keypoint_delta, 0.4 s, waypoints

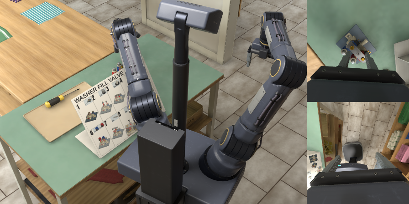R 428 1019 1289, 0 100 0, 86 0 -51, 110. L -187 1281 1695, 0 100 0, 34 0 -94, 46. Base. Camera 1383, -2 68 73, 100 2 0

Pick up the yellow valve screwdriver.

R500500499501500501501500501 L463477478523500513477500485 B500500500
